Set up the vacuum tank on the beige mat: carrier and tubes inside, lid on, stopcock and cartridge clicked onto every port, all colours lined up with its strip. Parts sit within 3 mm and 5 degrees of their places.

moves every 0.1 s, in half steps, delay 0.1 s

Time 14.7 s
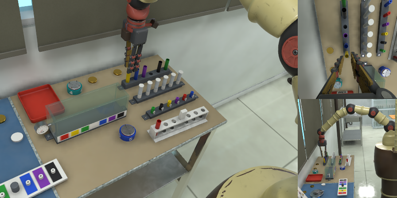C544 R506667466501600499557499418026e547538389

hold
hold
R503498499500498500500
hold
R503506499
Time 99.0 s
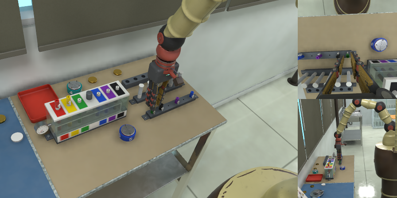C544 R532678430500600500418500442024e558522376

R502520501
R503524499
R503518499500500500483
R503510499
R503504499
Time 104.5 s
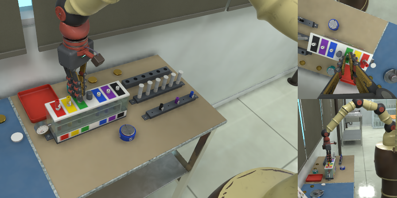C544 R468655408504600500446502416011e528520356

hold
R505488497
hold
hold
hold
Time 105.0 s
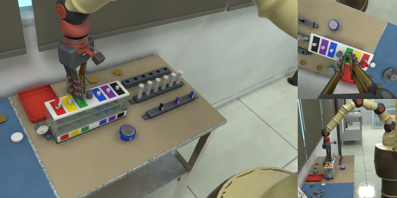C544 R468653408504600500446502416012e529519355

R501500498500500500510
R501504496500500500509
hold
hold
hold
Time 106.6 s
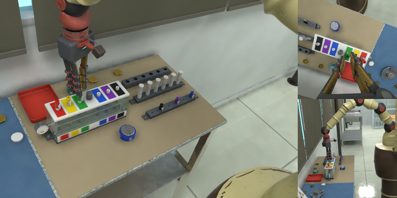C544 R469647408504600500446502416021e531515354

R578506539499510502500
R591516543499512502500
R595520544500510500500
R595522544500510500500
R596524542500510500500
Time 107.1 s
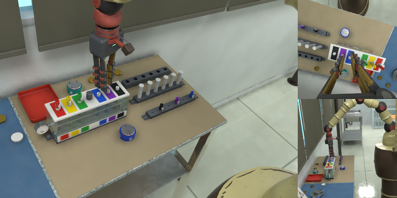C544 R489649418503600499439501421024e542512359

R595522544502510501500
R595522544502508501500
R595524544503508499500
R595524544503510499500
R595524544502510501500
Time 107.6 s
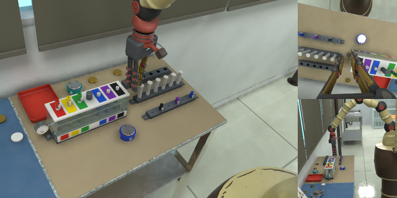C544 R514657430502600499433501426024e552513367

R595522544502510501500
R596522542500510500500
R595524544500510500500
R595524544502510501500
R593522543503510499500
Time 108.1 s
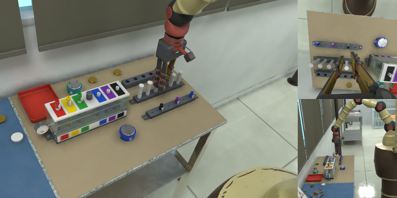C544 R539664442501600499426500433024e564517377

R593522543503510499500
R593524543502510501500
R591526543502510501500
R584528539502510501500
R561528527
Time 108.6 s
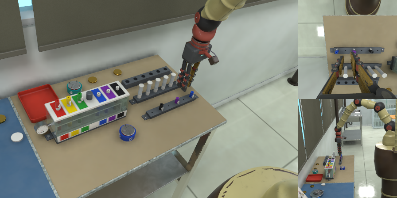C544 R564671454500600499420499440024e577523386

R537526516
R515514505
R504502499
R499496497
hold
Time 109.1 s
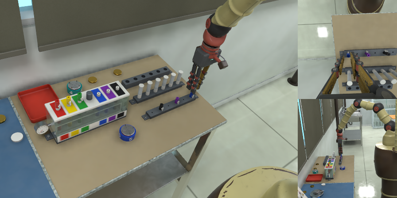C544 R573677459499600500419499442024e582528390

hold
hold
R497496497
hold
R497496497
hold
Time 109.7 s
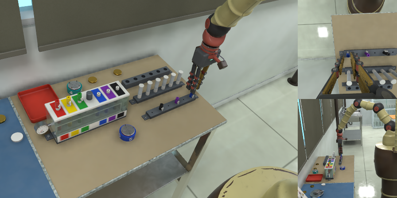C544 R573677459500600500419500442024e582528390

hold
hold
R501508496
R501520496
R499526496
R499520497501500498483
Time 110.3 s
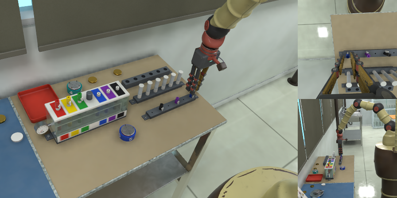C544 R573679458500600500419500442024e582530391

R499510497
R499504497
hold
hold
R501496498
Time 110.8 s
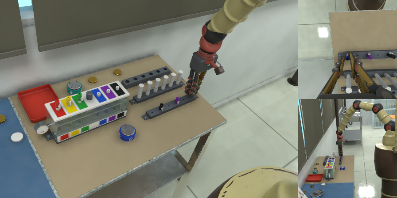C544 R573683458501600500419500442016e581532392

hold
hold
hold
R501476498
R497454497
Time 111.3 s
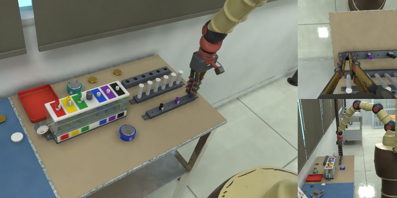C544 R573683458500600500419500442011e581532392

R484444491
R466448481
R441454473
R421458465
R410462458
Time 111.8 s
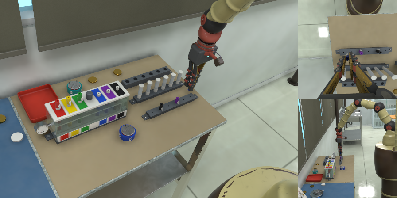C544 R566671455500600501418501442011e578524386

R409462457
R410464458499502502500
R410464458
R410466458
R410466460
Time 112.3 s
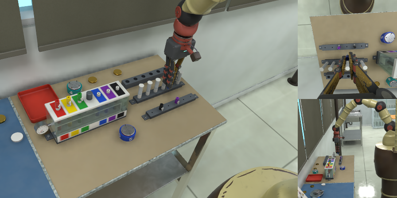C544 R542662444501600501418501443011e566516376

R410466458
R410466458
R410466458
R412466458
R412464460
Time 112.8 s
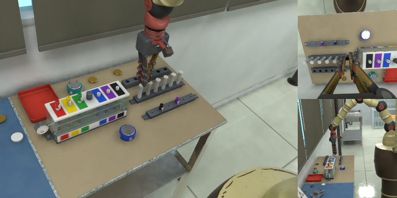C544 R517654433501600501418501443011e555512367

R412464460
R410466460
R412470458
R422480461
R433494467
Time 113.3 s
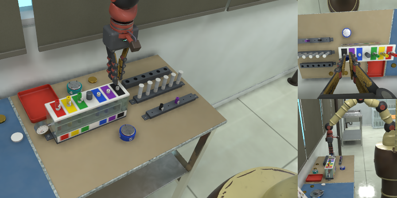C544 R492646423501600501418501443011e545510360

R458512479
R480522490
R497516497
R503502499
Re488502511
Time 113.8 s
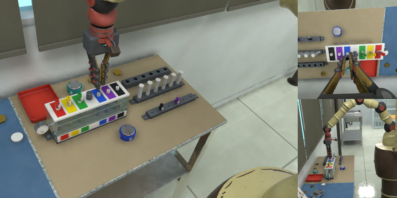C544 R482649418501600500418501443011e539514359

hold
hold
R501510498501502498500
R501518496501504498500
R501522496
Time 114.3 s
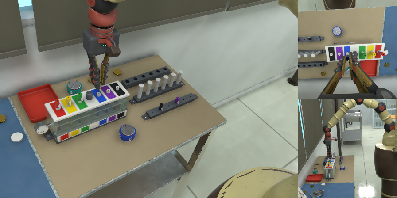C544 R481649418501600500418501443011e538514359

R503516499
R505520497
R505532497
R505534497
R505532497
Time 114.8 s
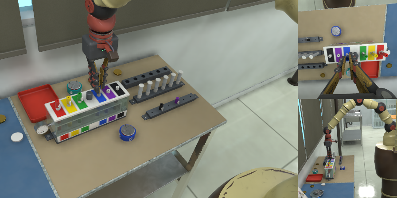C544 R481653418501600501417501444011e537516360

R506518495
R502498494
R502488494
hold
hold
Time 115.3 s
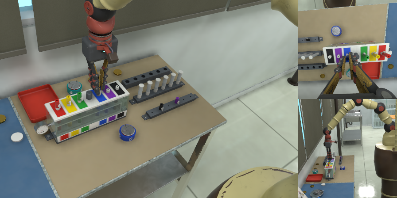C544 R481654418502600501417502444011e537516360

R501490496
R501492498
hold
hold
R501498498500500500510
R501502496500500500509
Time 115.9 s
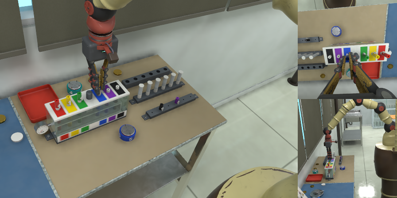C544 R482654418502600501417502444011e537516360

hold
hold
hold
hold
hold
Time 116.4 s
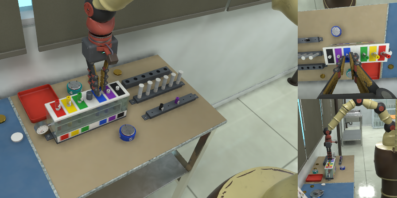C544 R481655417502600501417502444020e536516360

hold
hold
hold
hold
R506496500
hold
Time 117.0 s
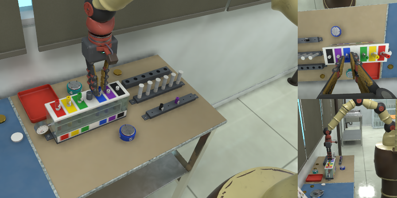C544 R481654417502600501417502444020e536516360

hold
hold
R503472499
R506450500500500500504
R517450505
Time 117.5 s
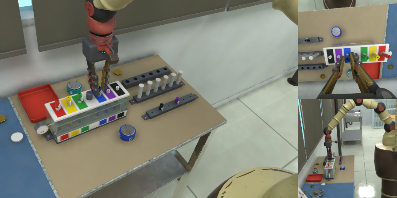C544 R482653417502600501417502444020e537515359

R536472511
R560498523
R578516531
R590528534499498502500
R594530535
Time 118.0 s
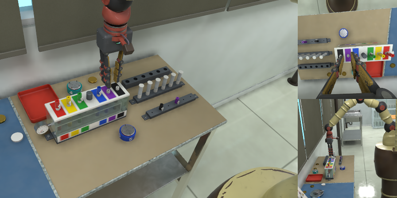C544 R493648422502600501417502444024e544511360

R596532534
R594534535
R594534535
R594534535
R596534536500498500500
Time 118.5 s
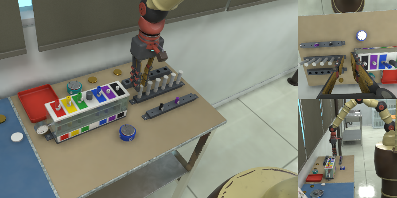C544 R518658432500600500418500443024e555513368

R596534534
R596534536
R594536535
R590536534
R582536532
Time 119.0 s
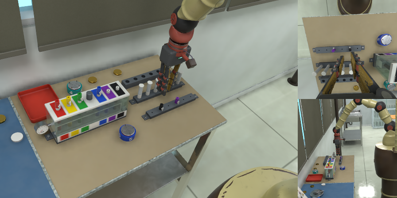C544 R543668441500600499418500443024e566518378

R562536521
R538532512
R517518505
hold
hold
